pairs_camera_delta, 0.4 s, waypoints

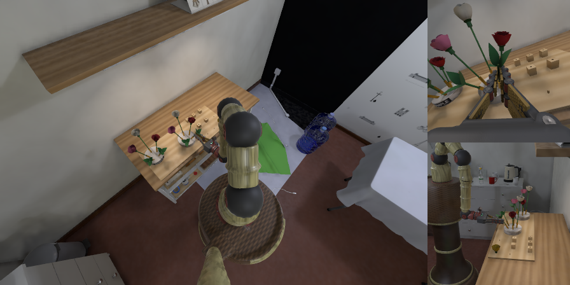R -126 -52 1154, -71 -52 47, 69 -41 59, 3. Base. Camera 1093, 0 -50 -87

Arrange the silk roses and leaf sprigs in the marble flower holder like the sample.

position x=-5 y=+4 z=+9 rotation rx=-0.1 ry=-0.4 rz=+1.1 grip=-3 | base forward=+0 left=+0 turn_left=+0.0
